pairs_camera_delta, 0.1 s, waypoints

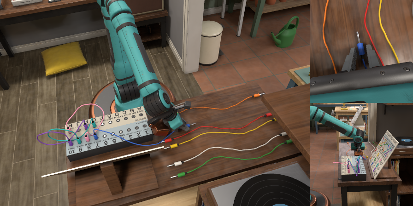R 130 98 1130, 55 43 71, 29 70 -65, 26. Camera 1726, -6 -67 -74

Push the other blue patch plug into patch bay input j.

position x=+0 y=+0 z=+0 grip=-26
